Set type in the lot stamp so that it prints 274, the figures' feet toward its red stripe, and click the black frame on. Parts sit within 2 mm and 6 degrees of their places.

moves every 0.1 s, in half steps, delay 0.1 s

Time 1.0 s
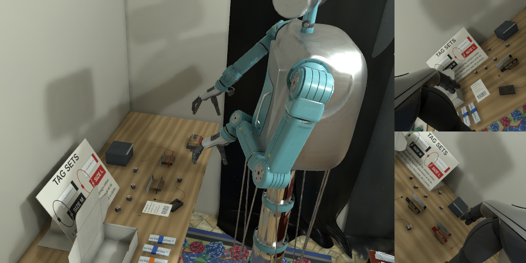C532 R522729667500600500400500508096t515488623i521606624m504606625e599635686 L523728567500600500600500492096t515512623i521394624m504394625e565687494

hold
Rm500498500
Ri498500500m500481499
Ri496500500m500456485
Ri495500500m501445462
Rm502458456
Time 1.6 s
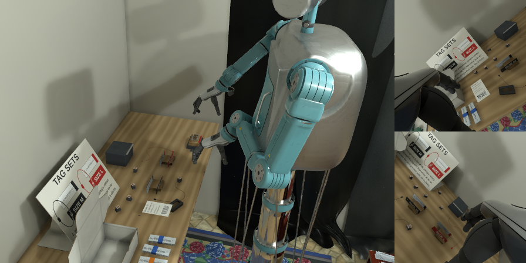C532 R522729667500600500400500508086t515488623i518605624m504573618e599635686 L523728567500600500600500492096t515512623i521394624m504394625e565687494

Ri498500500m502482468
Rm501496487
Rm500499494
Rm500500496
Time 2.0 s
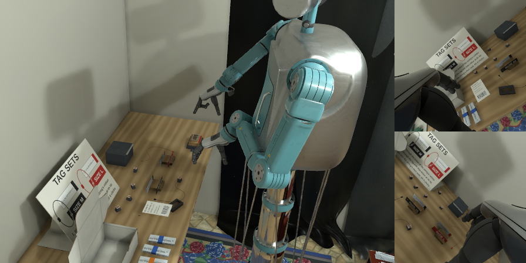C532 R522729667500600500400500508072t515488623i516605624m506544579e599635686 L523728567500600500600500492096t515512623i521394624m504394625e565687494

B500499503
Rm500500498 B501497510
B501494520
B502492531
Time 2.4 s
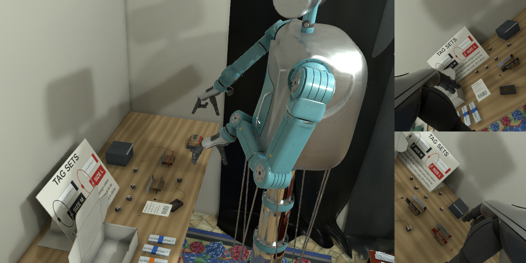C532 R519728666500600500400500506072t515488623i516605624m506544575e597635686 L523728566500600500600500494096t515512623i521394624m504394625e566687494

B503489541
B503486550
B503484557
B504483564
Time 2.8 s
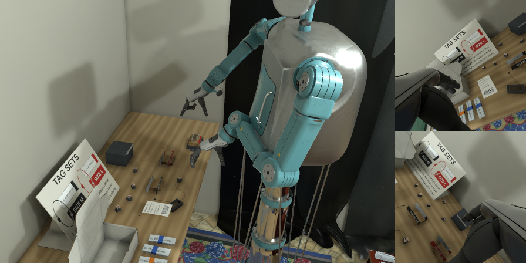C532 R506728662500600500400500495072t515488623i516605624m506544574e581636691 L521728563500600500600500505096t515512623i521394624m504394625e572687496

B505481570
B506480574
B506479577
B506479579
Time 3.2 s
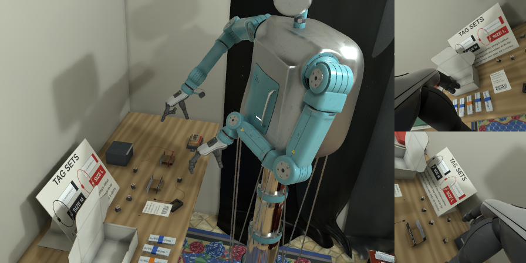C532 R481729648500600500404500471072t515488623i516605624m506544574e551636694 L518728555500600500596500529096t515512623i521394624m504394625e583687501

B506479579
B505479578
B505480575
B505481571
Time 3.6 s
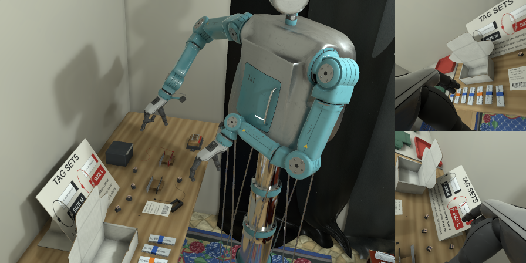C532 R460729628500600500414500449072t515488623i516605624m506544574e516636689 L518728547500600500586500551096t515512623i521394624m504394625e593687510

B505482566
B504483560
B503486553
B503488544
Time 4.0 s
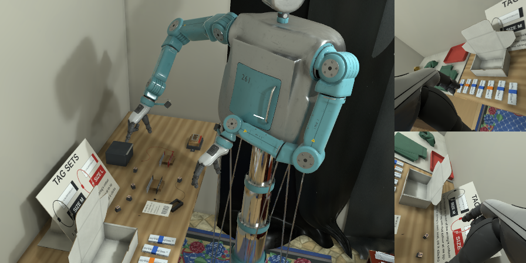C532 R446729608500600500425500433072t515488623i516605624m506544574e489635679 L519728540500600500575500567096t515512623i521394624m504394625e600687519

B502491535
B501493525
B501496514
hold
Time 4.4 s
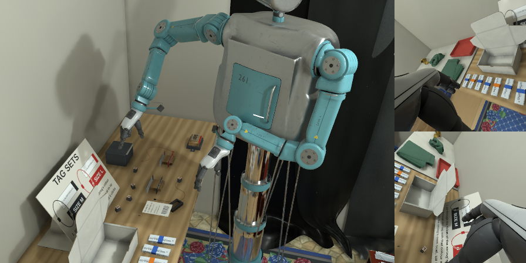C532 R441729598500600500432500426072t515488623i516605624m506544574e475635671 L520728537500600500568500573096t515512623i521394624m504394625e604687524

hold
hold
hold
hold
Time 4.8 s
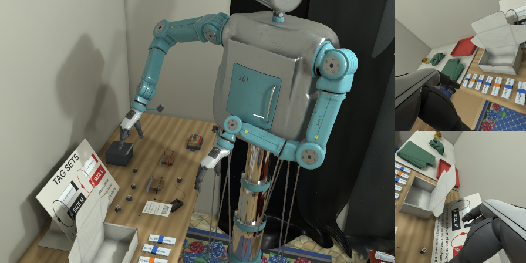C532 R441728597500600500432500426072t515488623i516605624m506544574e474635670 L520728537500600500568500574096t515512623i521394624m504394625e604687525

R497496501500492500500t500501500i500499500
R498492499502482501500t500506502i499494502
R496484498503466504500t500512501i500489501
R496480498504454506500t500515501i500485501
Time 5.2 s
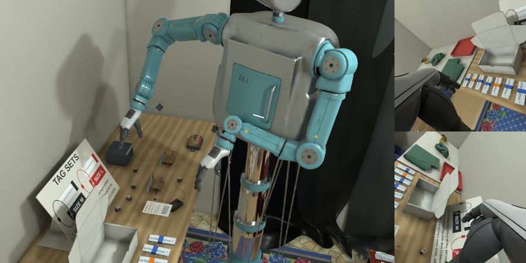C532 R441727597499600501439500420067t515491624i515602625m506544574e472633670 L520728537500600500568500574096t515512623i521394624m504394625e604687525

R496480500502456505500i500488500
R497486501503466504500t500510500i500490500
R497488501501472503500t500512500i500488500
R497488501501472503500t500512500i500489500
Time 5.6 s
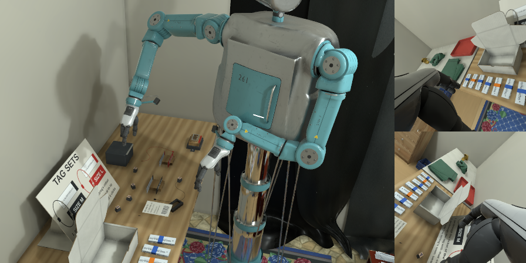C532 R440724597495600502465500406043t515507625i515585626m506544574e468626667 L520728537500600500568500574096t515512623i521394624m504394625e604687525

R497488501501474503500t500510500i500489500
R497488501503474504500t500508500i500495500
R497488501500472504500t500502500i500496500
R498488499500472504500t500502500
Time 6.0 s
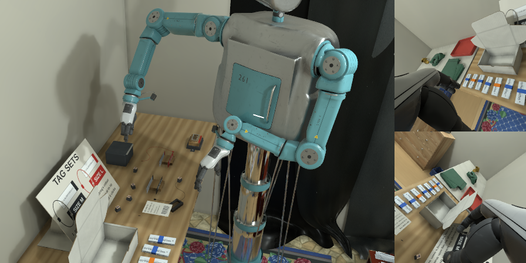C532 R439721597492600502483500401025t515519625i516574626m506544574e467623667 L520728537500600500568500574096t515512623i521394624m504394625e604687525

R498488499501472503500t500501499i500496499
R498486499500464504500t500508498i500491498m500500498
R496478498499450506500t500502500i500498500m501500500
R494474499498440508500t500505499i500495499m500500499
